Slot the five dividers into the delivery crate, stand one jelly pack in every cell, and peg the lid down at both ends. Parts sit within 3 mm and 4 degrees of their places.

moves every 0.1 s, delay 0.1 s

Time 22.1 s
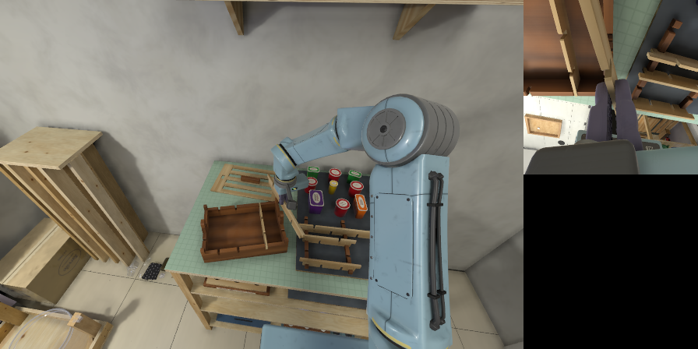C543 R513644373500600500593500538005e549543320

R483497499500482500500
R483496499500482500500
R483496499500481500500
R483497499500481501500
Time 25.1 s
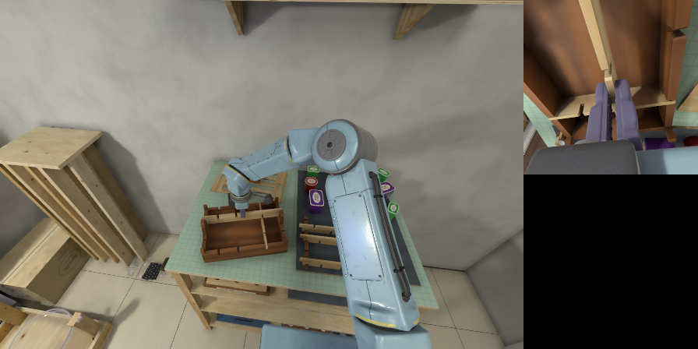C543 R479661371500600500487500599005e534563336

R500516500
R500515500
R501516500
R501511500
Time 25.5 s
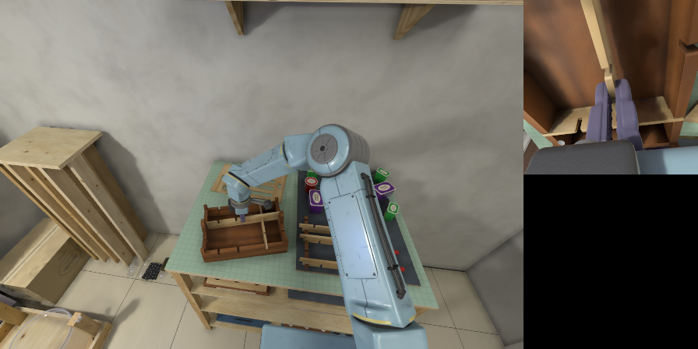C543 R479667371501600500487500599005e533566338

hold
R500500500501500499500
hold
hold
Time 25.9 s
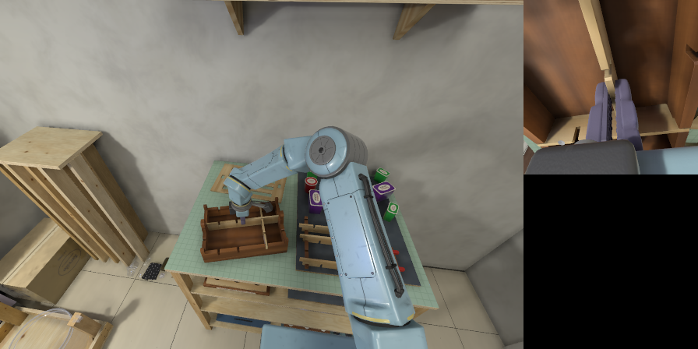C543 R479670371500600500487500599005e533568339

R500500500500500499514
hold
hold
hold
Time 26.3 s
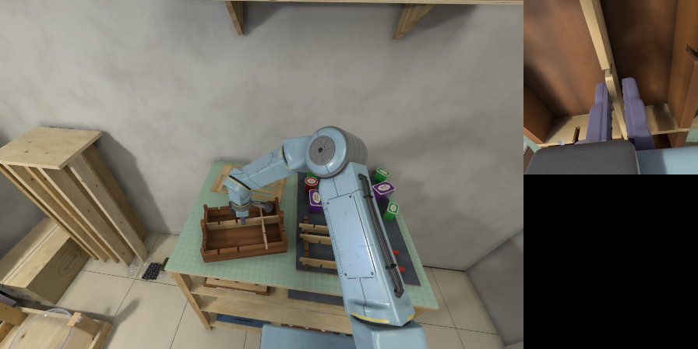C543 R479670371500600500487500599017e532568339

hold
R500499499
R500495498
R500483499
R501470500
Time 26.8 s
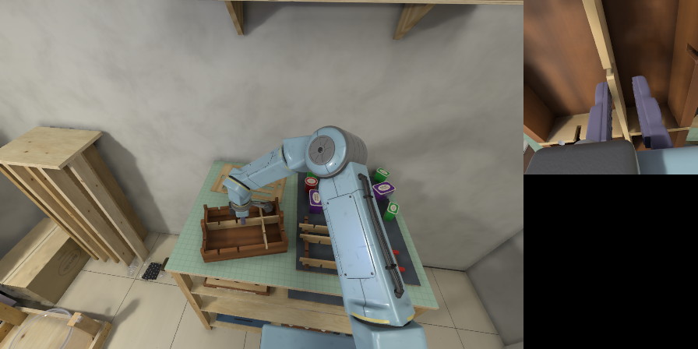C543 R479669371501600500487500599020e532567338

R503458500e511478487
R507452499500501500500e515474484
R524461498500503500500
R541476496500504500500
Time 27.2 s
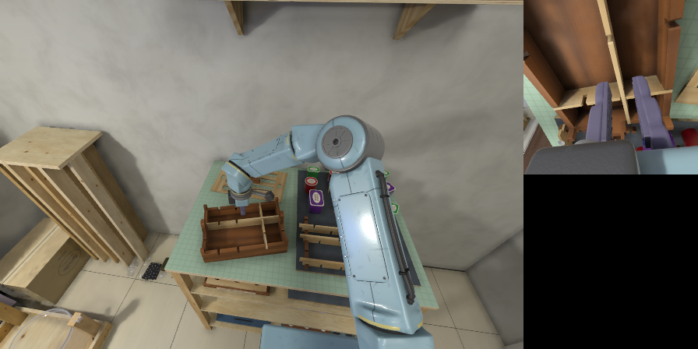C543 R480653370501600501488499599020e537558333

R552491495499504500500
R554501495499505500500
R554507495499505500500
R555510495500505500500
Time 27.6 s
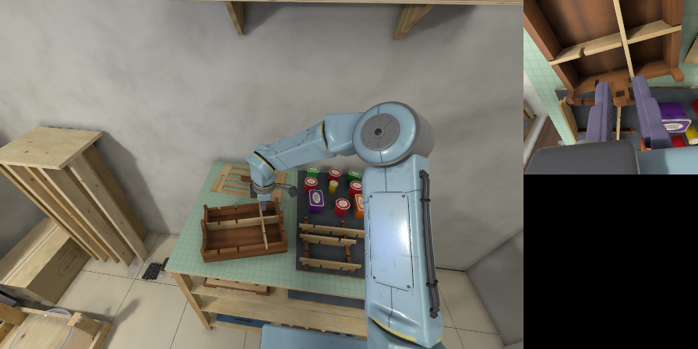C543 R500647368500600500494500600020e551549326

R554511494500505500500e533496490
R554511494500505500500e533498489
R555510495500505500500e531498489
R555510495500505500500e530499489
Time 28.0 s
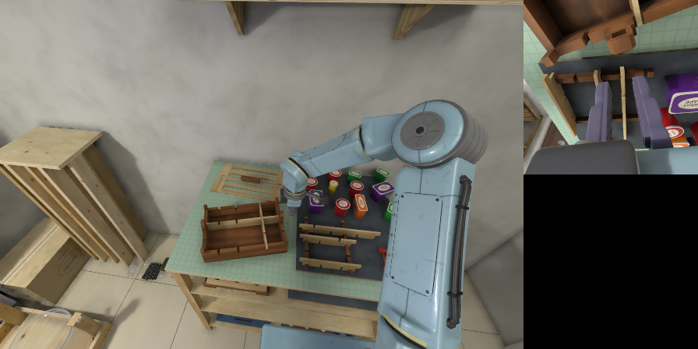C543 R524652366500600500502500600020e565547321

R554511494500505500500e530500489
R553511494500505500500
R547509495500504500500
R539508496500504500500
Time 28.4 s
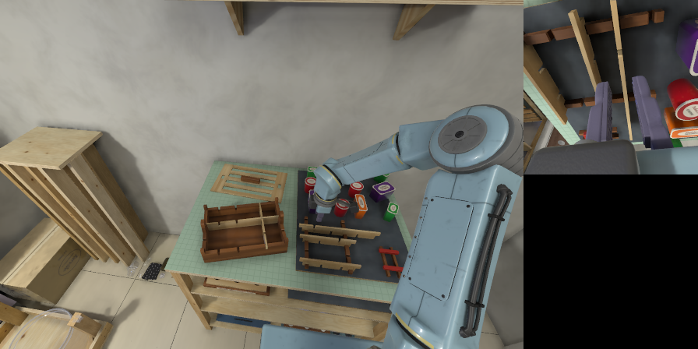C543 R548656363500600500509500600020e578547316

R526506498
R515503499
R506501499
hold
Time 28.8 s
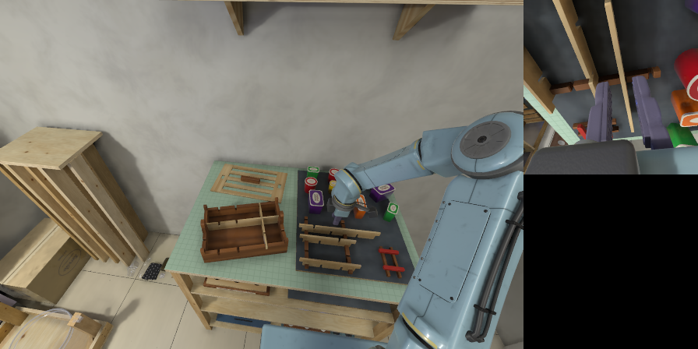C543 R560659362500600500513500599020e584548313

R500500500
hold
R499501499500501500500
R494506492
R488512484
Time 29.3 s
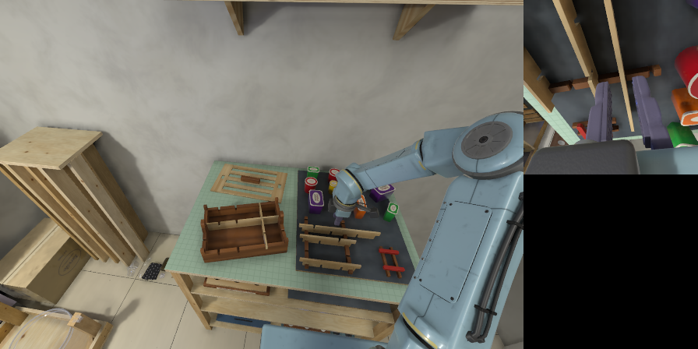C543 R560659362500600500513500599020e584548313

R485517479
R485519478500500499500
R489520486
R495520495
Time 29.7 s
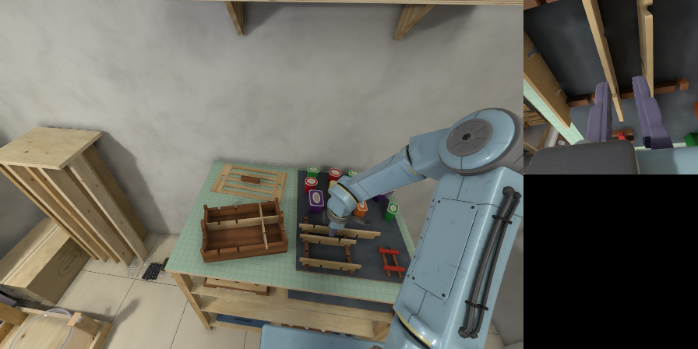C543 R555666354501600500514500599020e579547316

R500516501
R501511504
R500506503
hold
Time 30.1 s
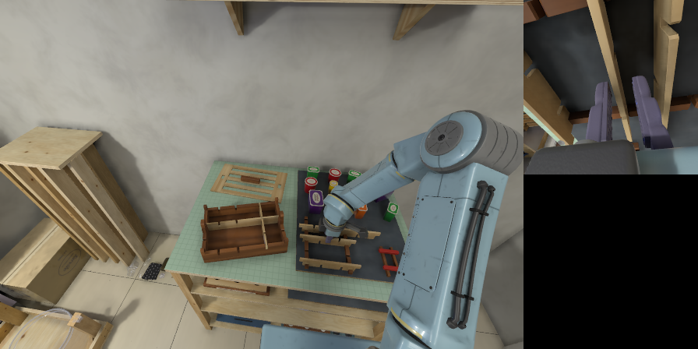C543 R553673353501600500514500599020e577551321

R500500500
hold
R500500500500500500480
R500500500
hold
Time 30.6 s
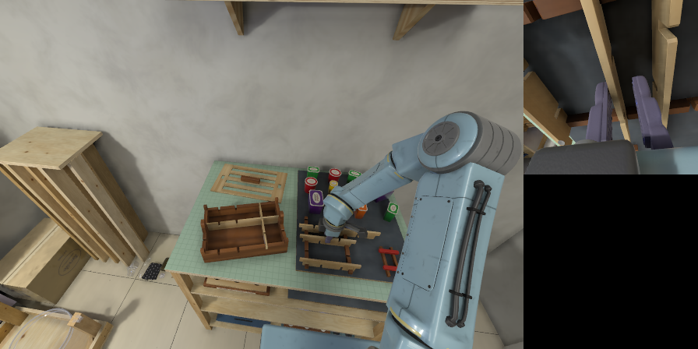C543 R553673354501600500514500599020e576552322

hold
hold
hold
R500498500
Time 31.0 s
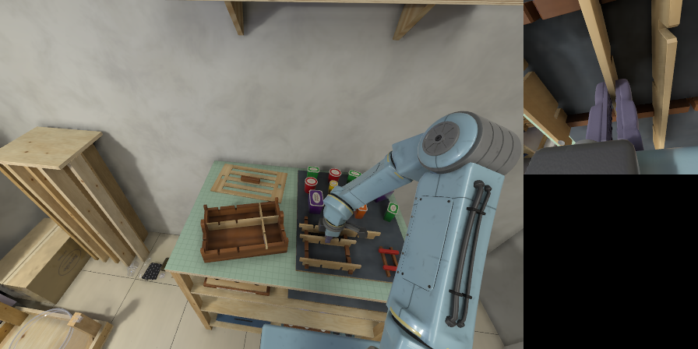C543 R553673354501600500514499599005e577552321

R500486500
R500472500e509486480
R500459500
R499452501500501500500
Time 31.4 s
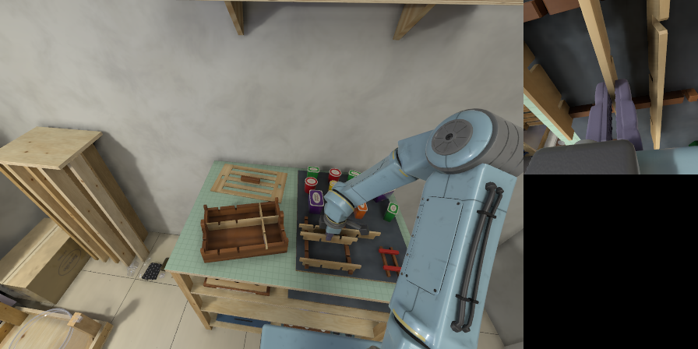C543 R553667354501600501514499599005e578548317

R489452502500505500500
R479458503499510500500
R469472505499514501500
R462485506500517501500
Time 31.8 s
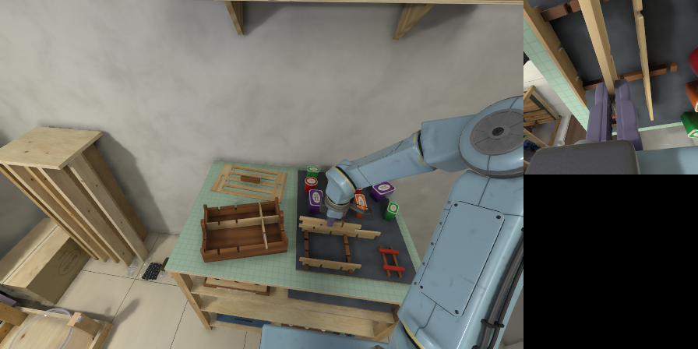C543 R549647354501600500521499598005e576538305

R460495506500518500500
R459499506500519500500
R459502505499519500500
R460504505500518500500
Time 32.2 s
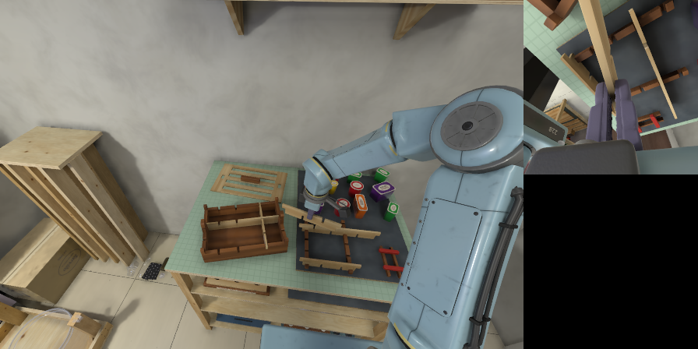C543 R532643357500600500547500588005e565536308

R460506505500518500500e475507515
R460506506500518500500e475509516
R461507506500518500500
R460507506500518500500
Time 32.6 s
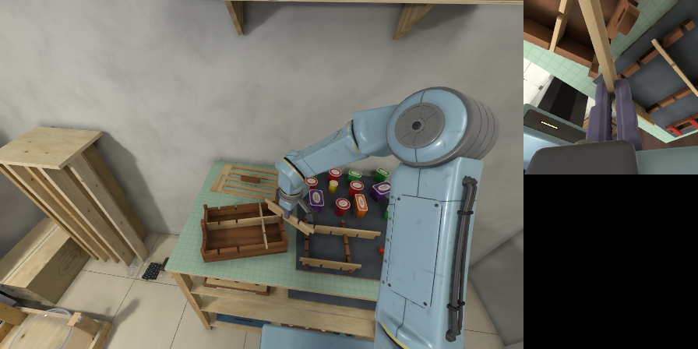C543 R515646359501600500569500572005e553539315

R460507505500518500500
R460507506500519500500
R460507505500519500500
R460507505500518500500
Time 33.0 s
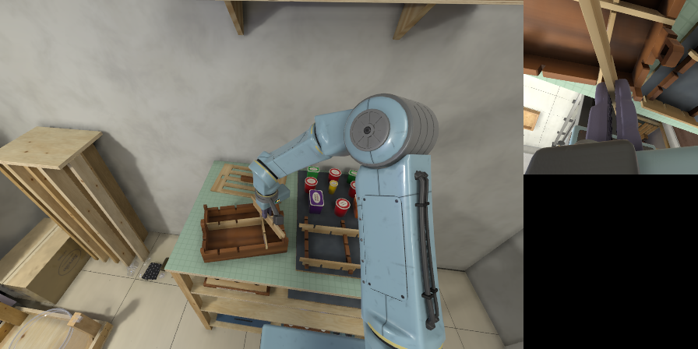C543 R497649362501600500586500550005e540543320

R460507505500518500500
R461507506500518500500
R467509505500515500500
R473511504501512500500
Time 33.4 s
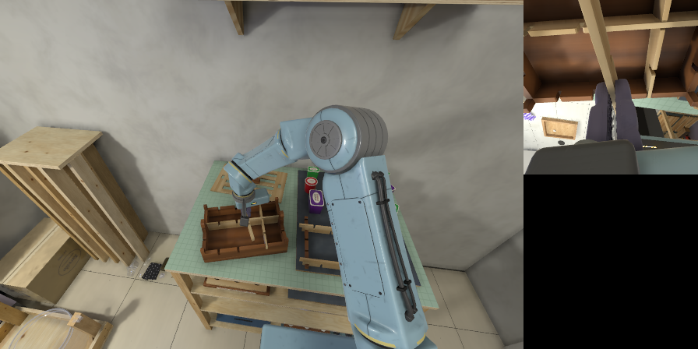C543 R480652364501600499597500525005e526549323

R484511502501508500500e489511506
R494510501e497508506
Re500503503
hold
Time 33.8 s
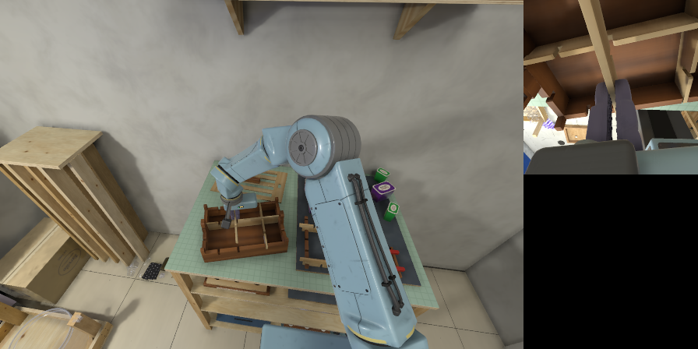C543 R472656366501600500599499513005e520553326

R500500499
hold
R500501500
R501506499
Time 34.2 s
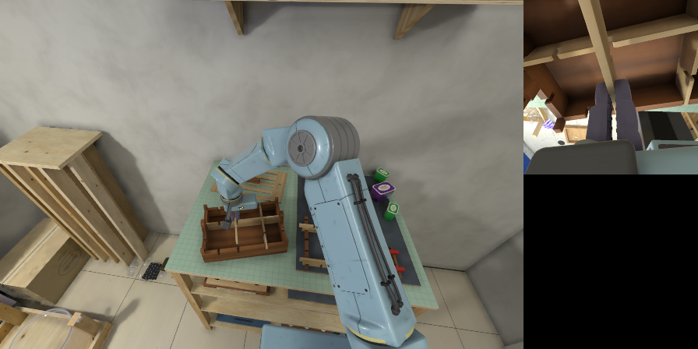C543 R473657365501600500599499513005e520554326

R502511498
R501515498
R500516500
R500516500
